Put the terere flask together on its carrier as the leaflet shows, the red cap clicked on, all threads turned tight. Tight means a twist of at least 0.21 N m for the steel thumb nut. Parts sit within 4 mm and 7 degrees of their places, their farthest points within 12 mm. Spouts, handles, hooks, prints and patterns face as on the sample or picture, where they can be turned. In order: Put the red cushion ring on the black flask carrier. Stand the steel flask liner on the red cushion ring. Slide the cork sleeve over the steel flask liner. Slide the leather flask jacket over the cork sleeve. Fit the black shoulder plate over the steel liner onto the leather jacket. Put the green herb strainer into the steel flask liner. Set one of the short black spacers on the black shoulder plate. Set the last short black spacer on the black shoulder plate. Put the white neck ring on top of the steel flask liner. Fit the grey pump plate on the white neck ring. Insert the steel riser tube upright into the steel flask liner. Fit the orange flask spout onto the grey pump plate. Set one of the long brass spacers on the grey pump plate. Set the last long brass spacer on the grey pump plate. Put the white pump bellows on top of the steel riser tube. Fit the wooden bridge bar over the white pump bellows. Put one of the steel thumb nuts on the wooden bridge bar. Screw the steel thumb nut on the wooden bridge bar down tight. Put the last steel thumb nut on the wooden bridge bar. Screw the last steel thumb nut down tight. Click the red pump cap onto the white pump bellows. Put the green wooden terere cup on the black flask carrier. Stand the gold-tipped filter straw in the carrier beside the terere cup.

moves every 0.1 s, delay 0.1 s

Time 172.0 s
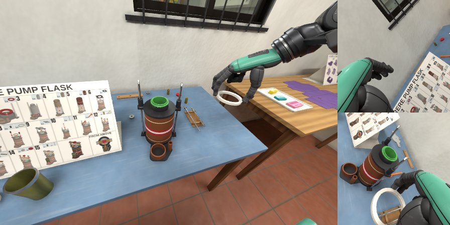C540 R551541327501600502411500546072t515505625i524591625m506593625r490542558l478541553e624531261 L386501278510594534472535411096t515512623i521394624m504394625r487393622l472396602e376538203 E481527

R444488518501505500500e471500554
R440497518501505500500e465499551
R439500518501505500500e460497548
R438501519501504500500e457495543
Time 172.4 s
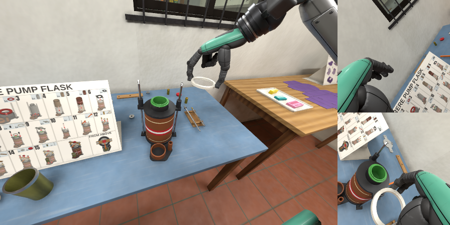C540 R528536334501600502415500553072t515505625i524591625m506593625r490542558l478541553e612532284 L386501278510594533472535410096t515512623i521394624m504394625r487393622l472396602e376538203 E481527

R439503519501504500500
R442510518501505500500
R448519515501505500500
R466535509501504500500
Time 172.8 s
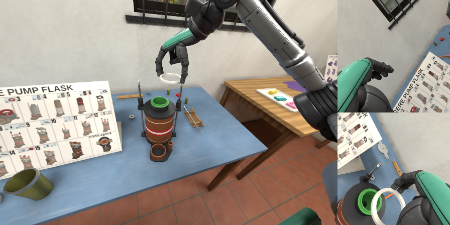C540 R503538342502600502419501558072t515505625i524591625m506593625r490542558l478541553e593530301 L386501278510594533472535410096t515512623i521394624m504394625r487393622l472396602e376538203 E481527

R486548503501504500500
R498545500e511514495
R501532499501501500500
R501516499
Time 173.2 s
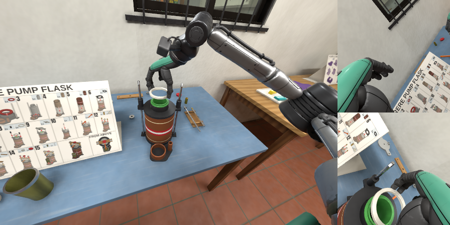C540 R496555344503600503421500562072t515505625i524591625m506593625r490542558l478541553e590535303 L386501278510594533472535410096t515512623i521394624m504394625r487393622l472396602e376538203 E481527

R500506499
R500501500
hold
hold
hold
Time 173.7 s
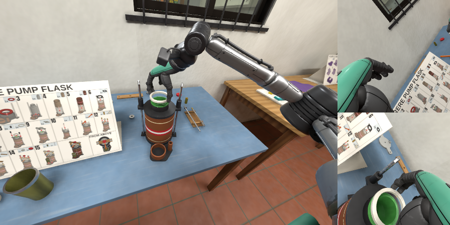C540 R496558343503600503421500562072t515505625i524591625m506593625r490542558l478541553e591536302 L386501278510594534472535410096t515512623i521394624m504394625r487393622l472396602e376538203 E481527

R501504500
R501509501
R501511501
R500509500
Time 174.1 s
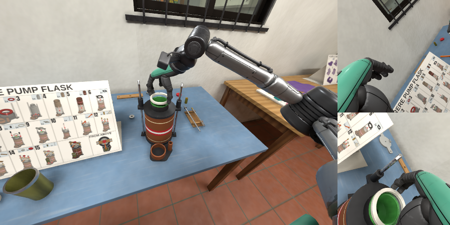C540 R497560344503600503421500562072t515505625i524591625m506593625r490542558l478541553e592537302 L386501278510594534472535410096t515512623i521394624m504394625r487393622l472396602e376538203 E481527

hold
hold
R500500500
hold
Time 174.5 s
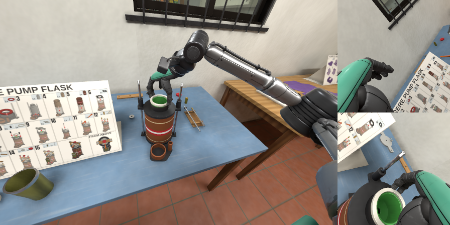C540 R497562344503600503421500562072t515505625i524591625m506593625r490542558l478541553e592538302 L386501278510594533472535410096t515512623i521394624m504394625r487393622l472396602e376538203 E481527

Rt500506500i500496501m500497500
Rt500502500i500499500m500499500
Rt500499500i500501500m500501500
Rt500499500m500502500
Rt500498500i500502500m500502500
Rt500498500i500503500m500503500
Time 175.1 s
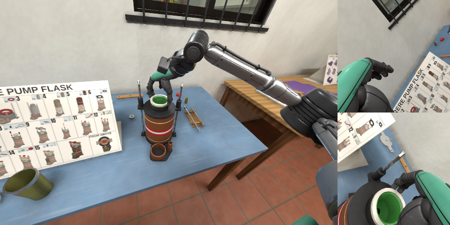C540 R497562344503600503421500562075t514503624i524592625m506594625r490542558l478541553e592538302 L386501278510594533472535410096t515512623i521394624m504394625r487393622l472396602e376538203 E481527

Rt500493500i500506500m500505500r500500501l500500501
Rt500493500r500500503
Rm500501500r500500504l500500502
Rr500500504l501498504
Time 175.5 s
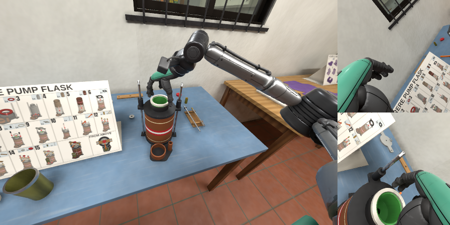C540 R497562344503600503421500562088t514496624i524599625m506599626r490542560l478541554e592538302 L386501278510594533472535410096t515512623i521394624m504394625r487393622l472396602e376538203 E481527

R500498500r500500502
R500490500r500500502l501499504
R500481500r500500502l500500502
R500476499l500500502
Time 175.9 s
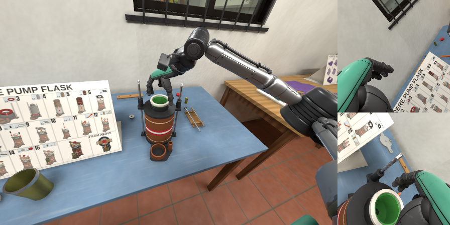C540 R497559344503600503421500562088t514496624i524599625m506598626r490542563l479539558e592538302 L386501278510594533472535410096t515512623i521394624m504394625r487393622l472396602e376538203 E481527

R500477499r500499501
R500485499r500499501
R500495500
Rr500499501
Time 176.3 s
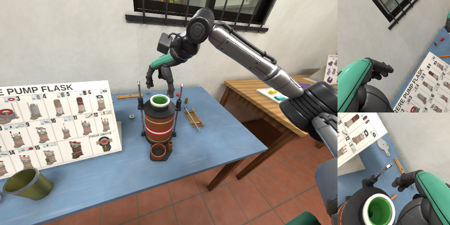C540 R497552344503600503421500562088t514496624i524599625m506598626r490541565l478539559e590535303 L386501278510594534472535410096t515512623i521394624m504394625r487393622l472396602e376538203 E481527

hold
R500498500t501497500i500503500m500503500
R500490499t501492499i500505500m500508500
R500480499i500506499
R500468500t500496499
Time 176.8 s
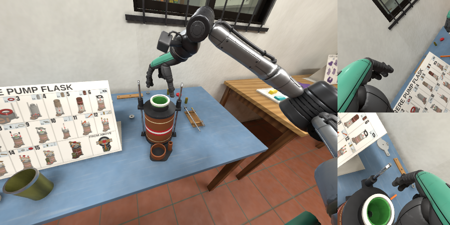C540 R497550344503600503422500562096t515492624i524603625m506602626r490540566l478539560e589534303 L386501278510594533472535410096t515512623i521394624m504394625r487393622l472396602e376538203 E481527

R501460500
R500463499e490482503
R500473499e494485501
R500486500
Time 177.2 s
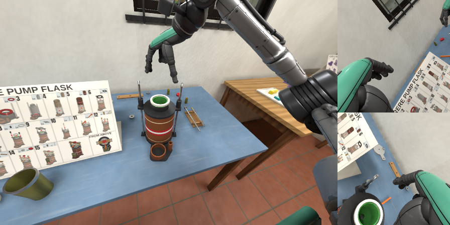C540 R497536344503600503422500562096t515488623i524606624m506606626r490540566l478539560e585528305 L386501278510594533472535410096t515512623i521394624m504394625r487393622l472396602e376538203 E481527

R501495500
hold
hold
hold
B500499504
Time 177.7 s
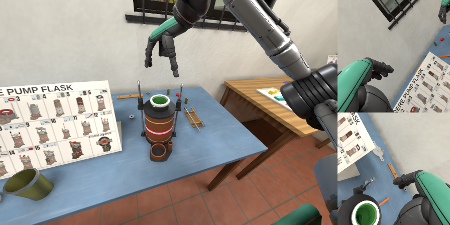C540 R497533344503600503422500562096t515488623i524606624m506606626r490540566l478539560e585526305 L386501278510594533472535410096t515512623i521394624m504394625r487393622l472396602e376538203 E481527

B500498512
B500496521
B500494529
B501492538
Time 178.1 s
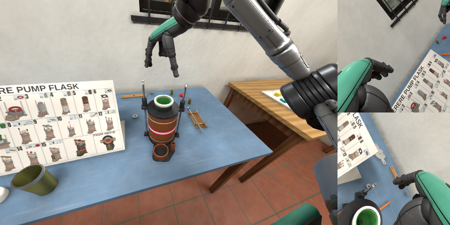C540 R497533344503600503422500562096t515488623i524606624m506606626r490540566l478539560e585526304 L386501278510594533472535410096t515512623i521394624m504394625r487393622l472396602e376538204 E481527

B501490546
B501488553
B501487559
B501487565
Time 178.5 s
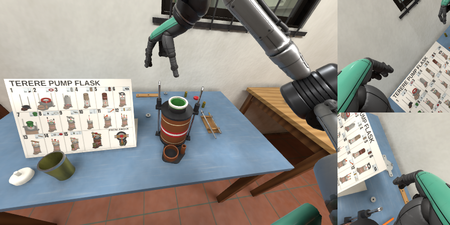C540 R497533344503600503422500562096t515488623i524606624m506606626r490540566l478539560e586526303 L386501278510594533472535410096t515512623i521394624m504394625r487393622l472396602e375538206 E481527

B501486571
B501484576
B501483579
B502483582
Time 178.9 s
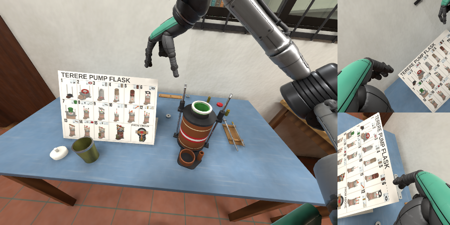C540 R497533344503600503422500562096t515488623i524606624m506606626r490540566l478539560e587526303 L386501278510594534472535410096t515512623i521394624m504394625r487393622l472396602e375538207 E481527

B502483584
B502482585
B502482585
B502483584
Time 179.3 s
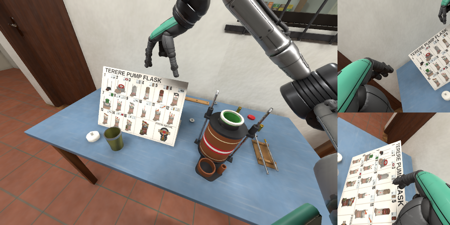C540 R497533344503600503422500562096t515488623i524606624m506606626r490540566l478539560e587526302 L386501278510594534472535410096t515512623i521394624m504394625r487393622l472396602e375538207 E481527

B501483582
B501484579
B502484576
B502485572
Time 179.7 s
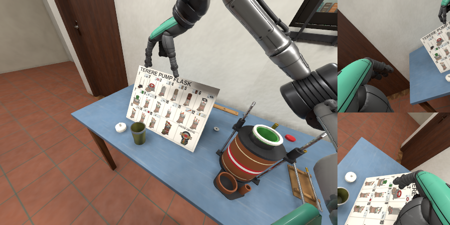C540 R497533344503600503422500562096t515488623i524606624m506606626r490540566l478539560e587526303 L386501278510594534472535411096t515512623i521394624m504394625r487393622l472396602e375538206 E481527

B501486566
B501488560
B501489553
B500490546
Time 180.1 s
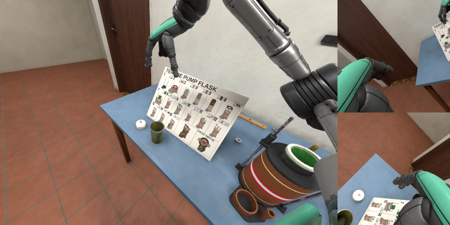C540 R497533344503600503422500562096t515488623i524606624m506606626r490540566l478539560e586526303 L386501278510594534472535411096t515512623i521394624m504394625r487393622l472396602e375538205 E481527

B500492538
B500494531
B501496522
B500497513
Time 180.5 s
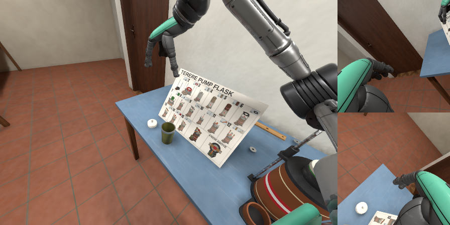C540 R497533344503600503422500562096t515488623i524606624m506606626r490540566l478539560e585526304 L386501278510594534472535411096t515512623i521394624m504394625r487393622l472396602e376538204 E481527

hold
hold
hold
hold
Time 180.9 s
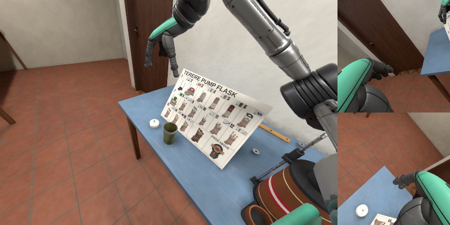C540 R497533344503600503422500562096t515488623i524606624m506606626r490540566l478539560e584526305 L386501278510594534472535410096t515512623i521394624m504394625r487393622l472396602e376538203 E481527

R508494504500502500500
R519488510500504500500
R534481516500507500500
R545477521500509500500
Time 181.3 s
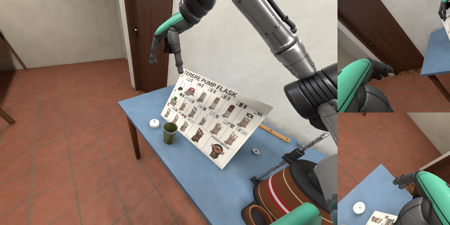C540 R502530346503600503424500565096t515488623i524606624m506606626r490540566l478539560e586526304 L386501278510594533472535410096t515512623i521394624m504394625r487393622l472396602e376538203 E481527

R553478524500511501500
R556482525499511501500e519495488
R558488525499511500500e521496486
R559492524500511500500
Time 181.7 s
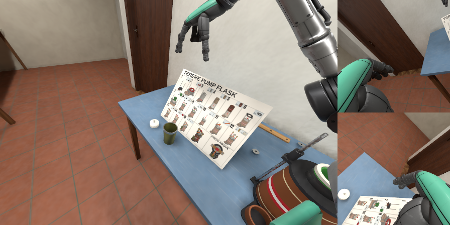C540 R524521357502600502435500576096t515488623i524606624m506606626r490540566l478539560e593524300 L386501278510594534472535411096t515512623i521394624m504394625r487393622l472396602e376538203 E481527

R560497523500511500500
R560498523500511500500
R560500523500512500500
R560500523500512500500
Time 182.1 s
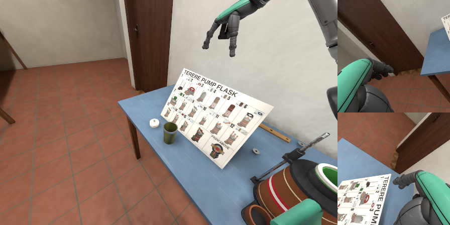C540 R550519366502600501448500586096t515488623i524606624m506606626r490540566l478539560e601524295 L386501278510594533472535410096t515512623i521394624m504394625r487393622l472396602e376538203 E481527

R560500523500511500500
R559501523500511499500e505496495
R559507522500512499500e505497495
R557514521501512500500e505501496
